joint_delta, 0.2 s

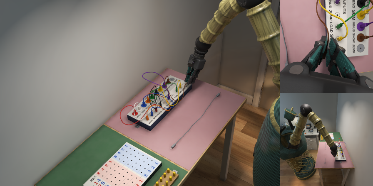R joints 151 8 -29 118 47 -41 55, 626 -424 104, 21 30 -93, 84 -54 1, 10. Torso joints 520. Base. Camera 189 974 1270, 37 -67 -65, -90 -42 -9

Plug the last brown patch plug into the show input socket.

R534563474516640471422490 T498 B500500500
